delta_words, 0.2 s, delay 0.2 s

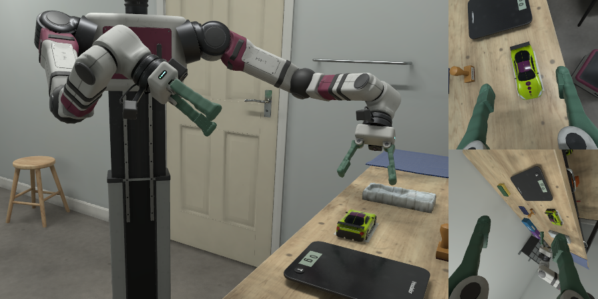R -23 124 744, 80 57 -19, -8 42 91, 100. L 336 278 943, -30 79 -54, -87 1 50, 100. Camera 1295, 1 23 97, 100 -2 0

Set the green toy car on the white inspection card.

R near 1 tipaway 0 L right 3 up 17 away 5 tipaway 0
